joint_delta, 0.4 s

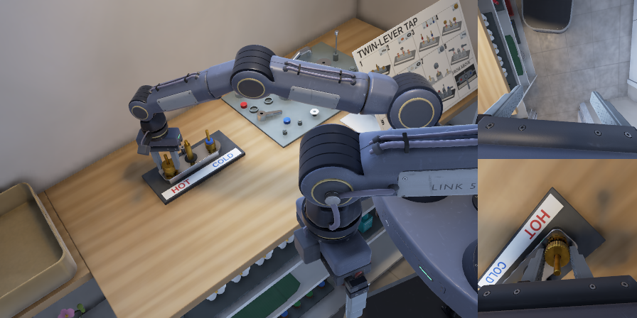R joints 23 65 -29 36 11 70 81, 581 -536 60, 0 0 -100, 89 -46 0, 39. L joints -27 17 -3 85 -17 87 27, 427 127 382, 0 0 -100, 0 100 0, 110. Torso joints 571. Base. Camera 591 428 974, -15 -69 -71, -93 35 -14

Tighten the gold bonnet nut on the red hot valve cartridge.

R501500500499502500505515 L500499500501500500500500 B500500500
